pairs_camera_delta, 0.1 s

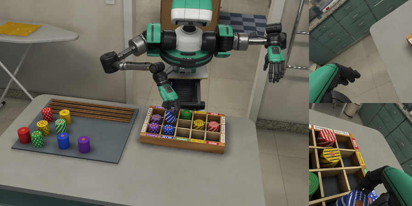R 82 36 1630, -2 83 55, 58 46 -67, 45, tips 16 14 124, 24 75 125, 6 74 125, -10 42 56, -22 42 51. L 558 -141 1621, -2 83 55, 0 -55 83, 96, tips 15 12 123, 21 -106 124, 4 -106 125, -13 -107 122, -28 -104 102. Base. Camera 1057, 2 -83 -55

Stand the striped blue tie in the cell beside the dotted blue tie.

R: position x=-1 y=+4 z=+2 grip=-14 thumb thumb_x=+1 thumb_y=+14 thumb_z=-2 index index_x=-1 index_y=-7 index_z=-1 middle middle_x=+0 middle_y=-7 middle_z=-2 ring ring_x=+0 ring_y=+0 ring_z=+0 little little_x=+0 little_y=+0 little_z=+0 | L: position x=+0 y=+0 z=+0 | base forward=+0 left=+0 turn_left=+0.0
